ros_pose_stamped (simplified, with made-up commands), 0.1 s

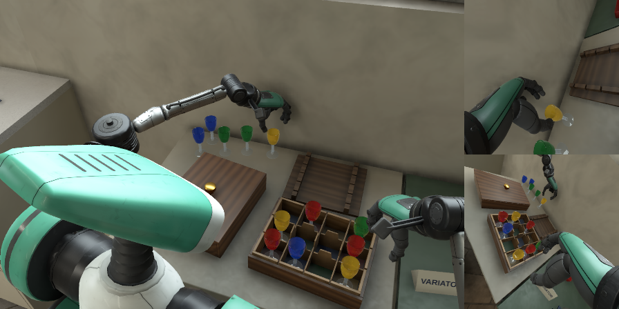R 434 -325 244, 0 0 -100, 73 68 0, 53, tips 15 13 124, 24 80 125, 7 81 125, -10 41 66, -21 39 59. L 785 89 138, 20 0 -98, -85 50 -18, 53, tips 15 -12 125, 24 -81 125, 6 -81 125, -10 -40 66, -22 -39 59. Base. Camera -97 -338 880, 62 41 -66, 53 -85 -4
right_pose: {position: {x: 0.4339, y: -0.3247, z: 0.2440}, orientation: {x: 0.400, y: 0.916, z: -0.001, w: 0.002}}
right_gripper: {position: 0.0529}
right_thumb: {thumb_x: 0.0147, thumb_y: 0.0126, thumb_z: 0.1245}
right_index: {index_x: 0.0242, index_y: 0.0803, index_z: 0.1249}
right_middle: {middle_x: 0.0066, middle_y: 0.0807, middle_z: 0.1255}
right_ring: {ring_x: -0.0096, ring_y: 0.0407, ring_z: 0.0660}
right_little: {little_x: -0.0209, little_y: 0.0395, little_z: 0.0594}
left_pose: {position: {x: 0.7847, y: 0.0887, z: 0.1378}, orientation: {x: -0.497, y: 0.862, z: -0.053, w: 0.088}}
left_gripper: {position: 0.0534}
left_thumb: {thumb_x: 0.0154, thumb_y: -0.0123, thumb_z: 0.1245}
left_index: {index_x: 0.0241, index_y: -0.0805, index_z: 0.1253}
left_middle: {middle_x: 0.0061, middle_y: -0.0808, middle_z: 0.1249}
left_ring: {ring_x: -0.0097, ring_y: -0.0405, ring_z: 0.0657}
left_little: {little_x: -0.0216, little_y: -0.0391, little_z: 0.0591}
base: {forward: 0.0000, left: 0.0000, turn_left: 0.000}

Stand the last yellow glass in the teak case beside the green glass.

right_pose: {position: {x: 0.4337, y: -0.3246, z: 0.2441}, orientation: {x: 0.400, y: 0.916, z: -0.001, w: 0.002}}
right_gripper: {position: 0.0527}
right_thumb: {thumb_x: 0.0148, thumb_y: 0.0127, thumb_z: 0.1245}
right_index: {index_x: 0.0242, index_y: 0.0805, index_z: 0.1249}
right_middle: {middle_x: 0.0066, middle_y: 0.0808, middle_z: 0.1255}
right_little: {little_x: -0.0207, little_y: 0.0395, little_z: 0.0596}
left_pose: {position: {x: 0.7928, y: 0.0931, z: 0.1328}, orientation: {x: -0.498, y: 0.861, z: -0.055, w: 0.093}}
left_thumb: {thumb_x: 0.0155, thumb_y: -0.0124, thumb_z: 0.1245}
left_index: {index_x: 0.0241, index_y: -0.0807, index_z: 0.1253}
left_ring: {ring_x: -0.0098, ring_y: -0.0406, ring_z: 0.0657}
left_little: {little_x: -0.0215, little_y: -0.0391, little_z: 0.0592}
base: {forward: 0.0000, left: 0.0001, turn_left: 0.000}
